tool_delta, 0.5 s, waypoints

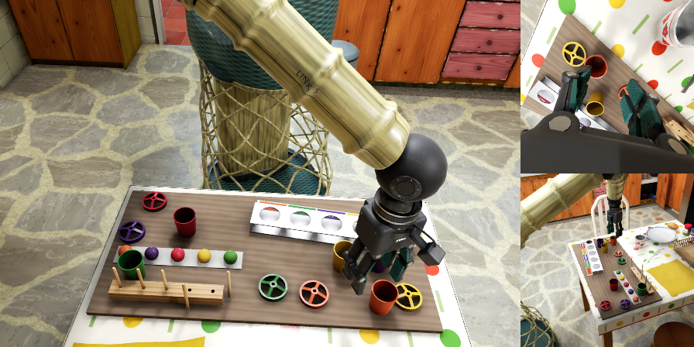R 198 582 391, 0 100 0, -94 0 -35, 60. Camera 1401, 1 68 73, 100 -2 0

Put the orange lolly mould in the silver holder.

R516472525500500500500
